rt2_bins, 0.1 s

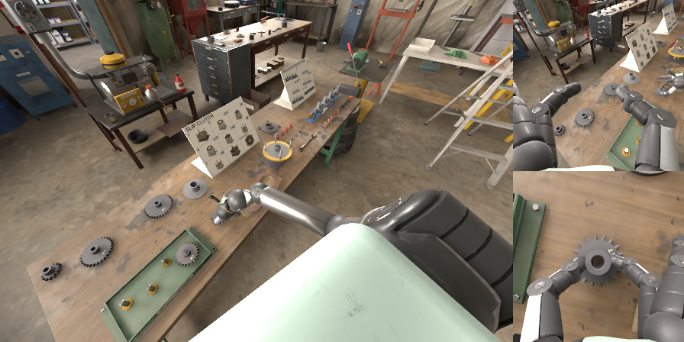R 551 -124 43, 44 25 -86, 57 -82 5, 25, tips 0 -23 144, 23 93 137, 0 20 146, -23 93 137. L 444 359 454, 84 -48 -24, -53 -83 -19, 46, tips 0 33 145, 23 -102 130, 0 -31 147, -23 -102 130. Base. Camera 119 -42 798, 55 -36 -75, -55 -84 0

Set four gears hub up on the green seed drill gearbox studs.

0 127 130 143 128 128 128 235 128 128 128 128 127 128 128 128 128 128 127 128 128 128 128 128 128 128 162 128 128 128 128 128 128 128 128 128 128 128 128 128 128 128
